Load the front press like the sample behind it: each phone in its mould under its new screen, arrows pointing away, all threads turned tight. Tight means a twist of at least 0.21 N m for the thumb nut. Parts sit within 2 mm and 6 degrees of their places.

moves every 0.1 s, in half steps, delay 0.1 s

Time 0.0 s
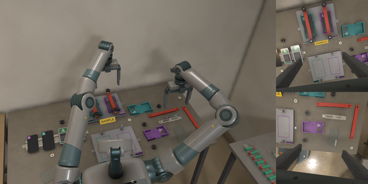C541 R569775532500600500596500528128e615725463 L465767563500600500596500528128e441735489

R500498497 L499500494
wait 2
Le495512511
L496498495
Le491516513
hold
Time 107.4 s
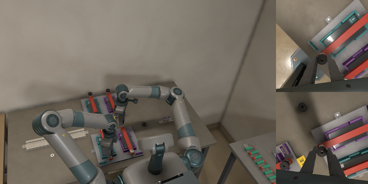C541 R489829544500600500476500403031e571778556 L474829482500600500524500597030e413720440

hold
hold
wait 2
R501500498 L501500498
R500504497 L501504498
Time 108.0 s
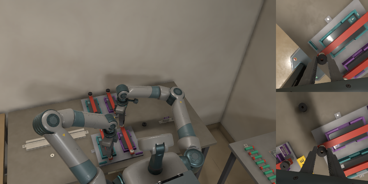C541 R489829544500600500476500403031e571778556 L474829482500600500524500597030e413720440

R498508499 L501508498502500501500
R500510500 L501512498
R501510498 L501512498
R501510498 L501512498
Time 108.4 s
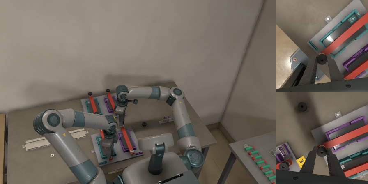C541 R489831544500600500476500403031e571779556 L474830482500600500524500597030e413720441

R501510498 L501512498
R501512498 L501512498
L501510498
hold
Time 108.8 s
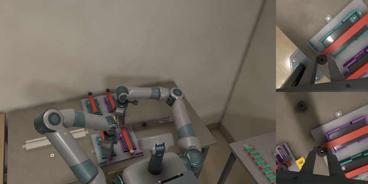C541 R489833544500600500476500403031e571780556 L474833482500600500524500597030e414721442

R501500498
hold
hold
R501500498500546500500e501490498 L501500498500544500500e483520510
R501500498500592500500 L501500498500590500500
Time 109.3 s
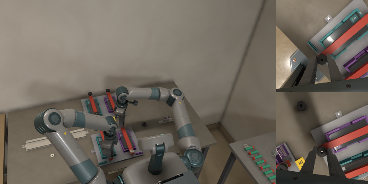C541 R489833544500600500475500403031e571780557 L474833482500600500525500597030e413721443

R501500498500628500500 L501500498500626500500e454556524
R501500498500638500500 L501500498500640500500
R503500500500642500500e503478495 L501500498500644500500e454564527
R503500500500644500500 L501500498500646500500
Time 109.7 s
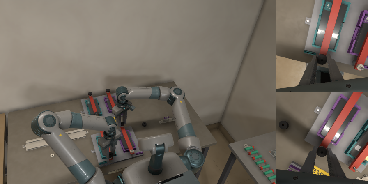C541 R489833544500600500419500441031e572777556 L474833482500600500580500560030e408728446

R503500500500644500500 L501500498500646500500e462562527
R503500500500644500500 L501500498500644500500
R503500500500644500500e502476494 L501500498500644500500e470558525
R503500500500644500500 L501500498500644500500
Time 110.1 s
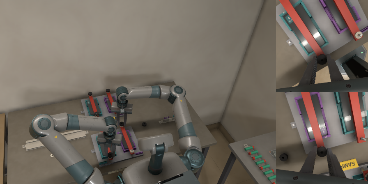C541 R488833544500600500402500519031e572773555 L474833482500600501598500481029e401738450

R503500500500644500500 L501500498500644500500e477556523
R503500500501644498500e499472492 L501502498500644500500
R503500500501644498500 L501502498499644502500
R503500500500644500500e500470490 L501502498499644502500
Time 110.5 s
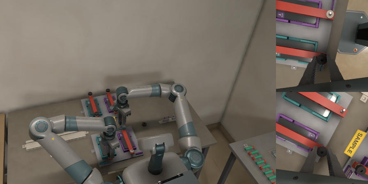C541 R488833544500600500447500585031e573769554 L474833482500600500553500415029e397746453

R504500498500644500500 L501502498500644500500e485552521
R504500498498644499500 L501502498500644500500
R504500498498644499500 L501500498500644500500
R504500498498644499500e496468488 L501500498500644500500e488552521
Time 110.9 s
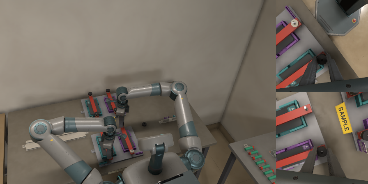C541 R488833544499600500526500597031e573763552 L474833482500600500473500404029e395754457

R504500498498644499500 L501502498500644500500
R504500498498646499500 L501502498500644500500
R504500498498644499500e494464484 L501502498500644500500e493548520
R504500498498644499500 L501502498500644500500
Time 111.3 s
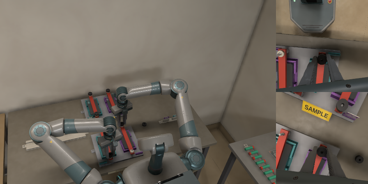C541 R488833545500600500589500546031e573758550 L474833482500600500411500454029e393762460

R502500497500644500500 L501502498500644500500
R502500497500644500500e491460479 L501502498499644502500
R502500497500644500500 L501502498499644502500e498548520
R502500497500644500500 L501502498500644500500
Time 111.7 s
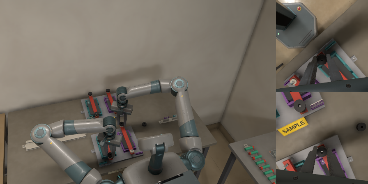C541 R488833545500600500594500466031e572751547 L474833482500600500406500534029e392770463

R502500497500644500500 L501502498500644500500
R502500497500636500500e484460474 L501502498500636500500e502548518
R501500498500598500500 L501502498500598500500
R501500498500554500500 L501502498500554500500
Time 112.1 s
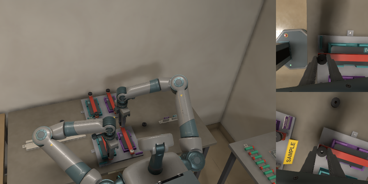C541 R489833544500600500542500409031e571744543 L474833482500600500458500591029e392778466

R501500498500522500500
hold
hold
hold
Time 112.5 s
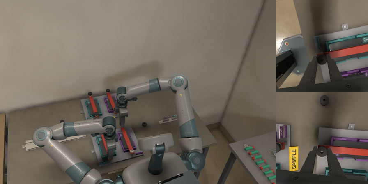C541 R489833544500600500527500404031e570741541 L474833482500600500473500596029e392780467

L501498498
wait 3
R501500498500486500510 L501500498500488500511
R501500498500470500500 L501500498502472501500
R501500498500432500500 L501500498502434501500
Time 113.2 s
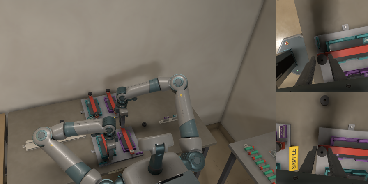C541 R489833544500600500530500404041e570741541 L474833482500600500470500595040e392779467

R501498498500398500500e505538523 L501500498500398500500
R503498500500374500500 L501500498500372500500
R503498500500364500500 L501498498500362500500e497458480
R501500498500360500500 L503498500500358500500
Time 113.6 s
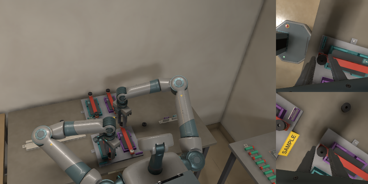C541 R489833544500600500576500435041e571746544 L474834482500600500423500564040e392775466

R501500498500358500500e504544522 L503498500500356500500e499454480
R501498498500358500500 L501498498500356500500
R501498498500360500500 L501498498500356500500
R501498498500360500500e502540518 L501498498500356500500e502456480
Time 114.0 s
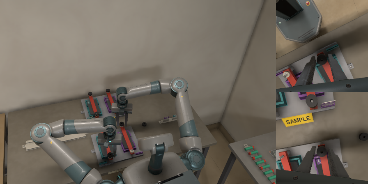C541 R489833544500600500599500511041e573754548 L474834482500600500401500488040e393768463

R501498498500358500500 L501498498500356500500
R503498500500358500500 L501498498500356500500
R501500498500358500500e498538513 L501498498500356500500e508456479
R503500500500360500500 L501498498500356500500
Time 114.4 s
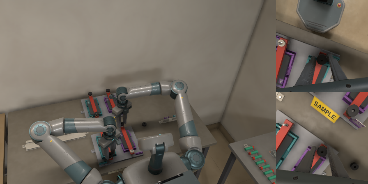C541 R489833544500600500561500579041e573760551 L474834482500600499442500419040e393760459

R501500498500360500500 L501498498502356501500
R501498498500358500500e498532510 L501498498502356501500e513456482
R501498498500358500500 L503498500500356500500
R501498498500358500500 L503498500500356500500e517452480
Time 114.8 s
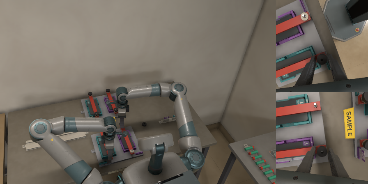C541 R489834544500600500485500599041e573766553 L474834482500600500520500402040e395752456

R501498498500358500500 L501498498500356500500
R501498498502358501500e497528508 L501498498500356500500
R503498500499358502500 L501498498500358500500
R501498498499360502500e498524506 L501498498500358500500e524450480
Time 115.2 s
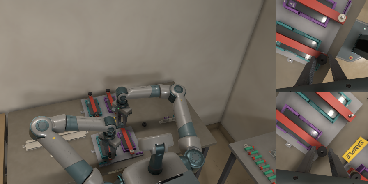C541 R488833544500600500418500557041e572771555 L474833482500600500586500448040e398744452

R503500500500360500500 L501500498500356500500
R501500498502358501500 L501498498500356500500e532446479
R501498498502358501500 L501498498500356500500
R501498498500358500500e497526505 L501498498500356500500
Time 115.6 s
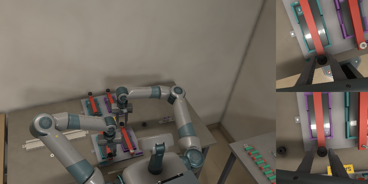C541 R489834544500600500402500480041e572775556 L474834482500600500596500527040e402736449

R501498498500358500500 L503498500502356501500
R501498498500358500500e495520504 L501498498502356501500e548442477
R501498498500366500500 L501498498502356501500
R501498498500404500500 L501498498500356500500e559438475
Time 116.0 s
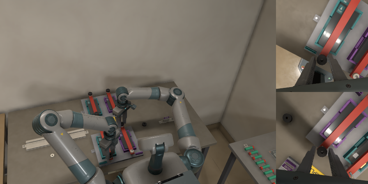C541 R489834544500600500447500415041e571779556 L474834482500600500545500589040e409726445

L501498498501364498500
R501498498500480500500 L501498498501402498500
L501498498
L501498498500480500500
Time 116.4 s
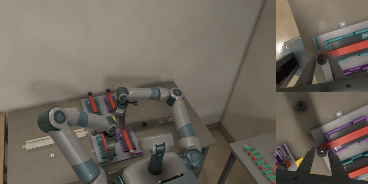C541 R489833544500600500477500403041e571780557 L474833482500600500477500597040e419716441

hold
hold
hold
R501498498500512500460 L501498498502512501460
R501498498500528500500 L501500498502530501500
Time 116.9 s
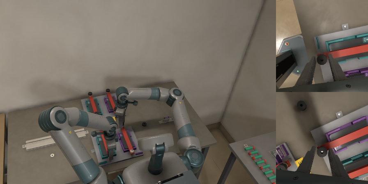C541 R489833544500600500477500403041e571780557 L474833482500600500473500596040e420715441

R501500498500566500500 L501500498500566500500
R501500498500600500500e504486498 L501500498500602500500e449548523
R501500498500626500500 L501500498500628500500
R501500498500636500500 L501500498500640500500
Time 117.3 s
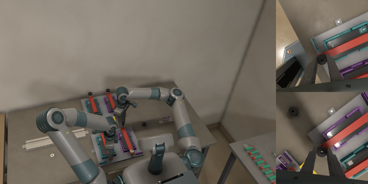C541 R489833544500600500449500414031e571779556 L474833482500600500503500600029e415719442

R501500498500640500500e505480496 L501500498500644500500e447564526
R503500500500642500500 L501500498500644500500
R503500500500642500500 L501500498500644500500
R503500500500642500500e502476494 L501500498500644500500e460562526
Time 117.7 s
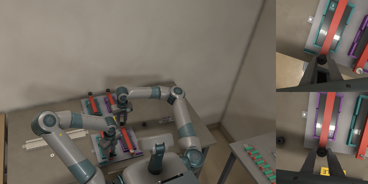C541 R488833544500600500403500475031e572776556 L474833482500600500574500567029e407729446

R503500500501642498500 L501500498500644500500
R503500500501642498500 L501500498500644500500
R503500500501642498500e500474493 L501500498500644500500e471556524
R503500500501642498500 L501500498500644500500
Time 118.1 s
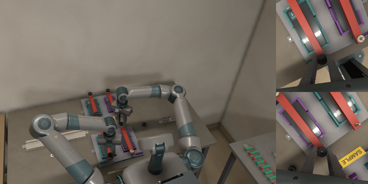C541 R488834544500600500415500553031e573771555 L474833482500600500600500491029e400739450

R503500500501642498500 L501500498500644500500
R504500501500642500500e500472490 L501500498500644500500e479552522
R504500498500642500500 L501500498500642500500
R504500498500642500500 L501500498500642500500
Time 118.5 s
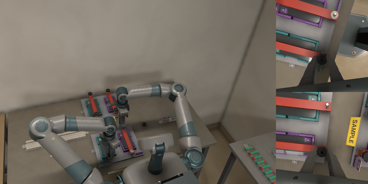C541 R488834544500600500481500598031e573767554 L474834482500600500561500421029e397748454

R504500498498642499500e496470488 L501500498500644500500e485550521
R504500498498642499500 L501500498500644500500
R504500498498640499500 L501500498500644500500
R504500498498640499500e495466487 L501500498500644500500e491550520
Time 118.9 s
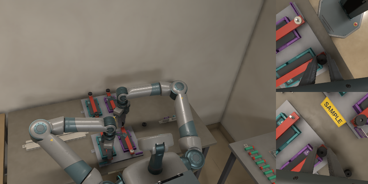C541 R488834545499600500558500582031e573761552 L474834482500600500483500401029e394755457

R504500498498642499500 L501500498500644500500
R504500498498642499500 L501500498500644500500
R502500497498642499500e493464483 L501500498500644500500e493548520
R502500497500642500500 L501500498500644500500
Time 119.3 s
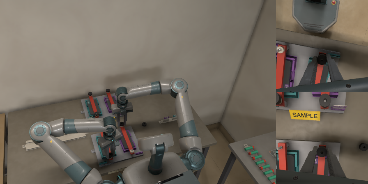C541 R488834545500600500599500515031e573755549 L474834482500600500416500445029e393763461

R502500497500642500500 L501500498500644500500
R502500497500642500500e489460478 L501500498500644500500e497548518
R502500497500640500500 L501500498500644500500
R502500497500634500500 L501500498500644500500
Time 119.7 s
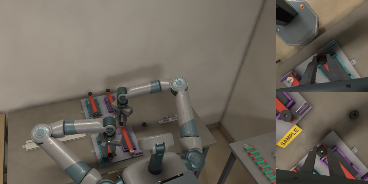C541 R489834545500600500579500438031e572749546 L474834482500600500403500524029e392771464

R502500497498596499500e487472481 L501500498500644500500e500548517
R501500498498554499500 L501500498500636500500
L501500498500598500500
L501500498500554500500
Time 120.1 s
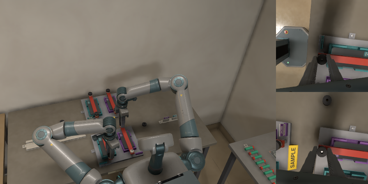C541 R489834544500600500530500405031e571743542 L474834482500600500451500587029e393778467

hold
R501500498500500500500
L501500498500502500500
hold
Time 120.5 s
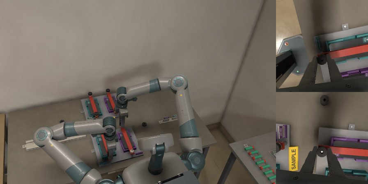C541 R489834544500600500527500404031e570742542 L474834482500600500473500596029e393780468

hold
R501500498500488500510 L501500498500488500511
R501500498500470500509 L501500498500472500500
R501498498500434500500 L501500498500434500500
R501498498500400500500 L501498498500398500500e496470485
